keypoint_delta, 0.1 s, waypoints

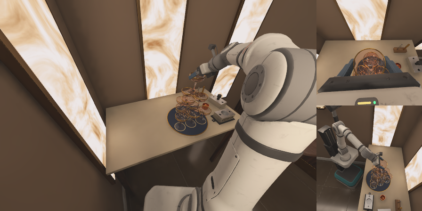R 233 284 621, -32 71 63, 90 1 44, 87. Base. Head 3 40. Camera 662, 0 64 77, 100 0 0

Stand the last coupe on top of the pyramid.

R500520501503499501495500497 B500500500 E500499
